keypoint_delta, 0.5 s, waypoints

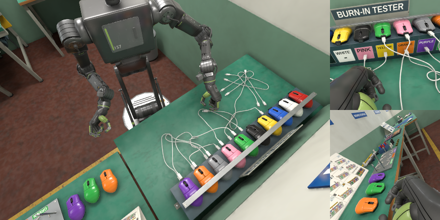R -348 749 278, 48 35 -81, -86 1 -51, 10, tips 17 29 107, 18 65 108, 6 43 74, -10 40 66, -22 39 59. L 189 780 435, -32 87 -37, -75 0 66, 10, tips 18 -29 107, 17 -65 108, 6 -43 74, -10 -40 66, -21 -39 59. Base. Camera 855, -5 87 48, 100 5 0

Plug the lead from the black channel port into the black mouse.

R501500500503500503496499498t500499499i500500500m500500500r500500500l500500500 L541506492475500571448500544i500500500m500500500r500500500l500501500 B500500500
